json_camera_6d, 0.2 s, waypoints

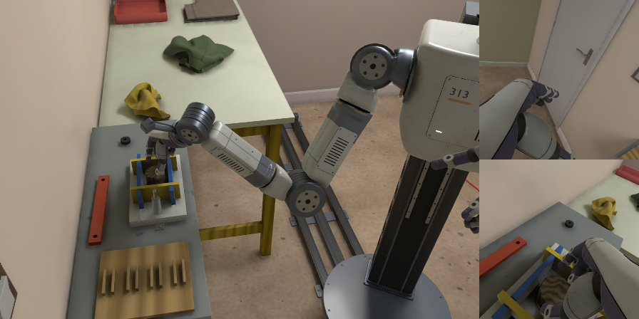R -223 18 1104, -34 82 47, -45 -58 68, 37, tips 15 11 125, 15 82 126, 6 44 74, -10 41 66, -21 39 60. L 328 44 656, -83 45 33, -3 -62 78, 96, tips 15 12 123, 21 -106 124, 4 -106 125, -13 -107 122, -28 -104 102. Base. Camera 811, 1 -77 -64
{"right": {"position": [-0.223, 0.018, 1.104], "rotation": [-0.825, -0.023, -0.565, -0.450, -0.578, 0.681], "gripper": 0.037, "thumb": [0.015, 0.011, 0.125], "index": [0.015, 0.082, 0.126], "middle": [0.006, 0.044, 0.074], "ring": [-0.010, 0.041, 0.066], "little": [-0.021, 0.039, 0.060]}, "left": {"position": [0.328, 0.044, 0.656], "rotation": [-0.556, -0.638, -0.533, -0.034, -0.624, 0.781], "gripper": 0.096, "thumb": [0.015, 0.012, 0.123], "index": [0.021, -0.106, 0.124], "middle": [0.004, -0.106, 0.125], "ring": [-0.013, -0.107, 0.122], "little": [-0.028, -0.104, 0.102]}, "base": [0.000, 0.000, 0.000]}

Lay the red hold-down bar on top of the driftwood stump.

{"right": {"position": [-0.242, 0.013, 1.088], "rotation": [-0.750, 0.040, -0.661, -0.580, -0.522, 0.626], "gripper": 0.037, "thumb": [0.015, 0.010, 0.124], "index": [0.015, 0.082, 0.126], "middle": [0.006, 0.044, 0.074], "ring": [-0.010, 0.041, 0.067], "little": [-0.021, 0.039, 0.059]}, "left": {"position": [0.328, 0.044, 0.656], "rotation": [-0.556, -0.638, -0.533, -0.034, -0.624, 0.781], "gripper": 0.096, "thumb": [0.015, 0.012, 0.123], "index": [0.021, -0.106, 0.124], "middle": [0.004, -0.106, 0.125], "ring": [-0.013, -0.107, 0.122], "little": [-0.028, -0.104, 0.102]}, "base": [0.000, 0.000, 0.000]}
